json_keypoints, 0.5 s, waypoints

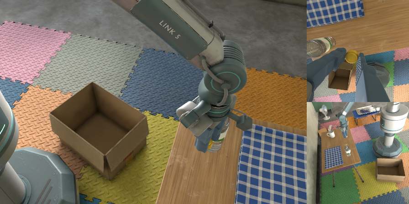R 689 115 726, -1 -1 -100, -47 -88 1, 30. Camera 673 -296 1321, -17 64 -75, 96 28 2
{"arm": {"points": [690.4, 115.9, 846.2, 700.8, 136.7, 725.9, 677.4, 92.6, 726.6]}}

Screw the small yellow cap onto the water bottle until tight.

{"arm": {"points": [707.8, 199.2, 906.8, 707.4, 207.2, 786.6, 706.1, 187.3, 787.0]}}
